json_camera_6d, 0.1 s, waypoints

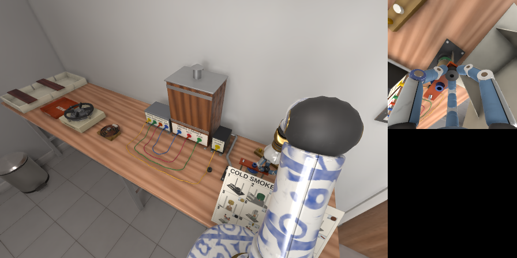R 327 176 730, 0 72 70, -39 64 -66, 22, tips 0 -19 147, 15 9 146, -18 10 147. Base. Camera 1609, 0 -73 -69
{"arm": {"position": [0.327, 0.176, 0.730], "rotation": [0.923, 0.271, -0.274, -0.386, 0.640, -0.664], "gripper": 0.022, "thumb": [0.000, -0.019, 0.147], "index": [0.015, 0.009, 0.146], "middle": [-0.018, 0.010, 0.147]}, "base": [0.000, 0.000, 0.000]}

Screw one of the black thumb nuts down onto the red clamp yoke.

{"arm": {"position": [0.327, 0.176, 0.730], "rotation": [0.915, 0.282, -0.287, -0.403, 0.636, -0.658], "gripper": 0.024, "thumb": [0.000, -0.020, 0.147], "index": [0.016, 0.010, 0.146], "middle": [-0.019, 0.009, 0.147]}, "base": [0.000, 0.000, 0.000]}
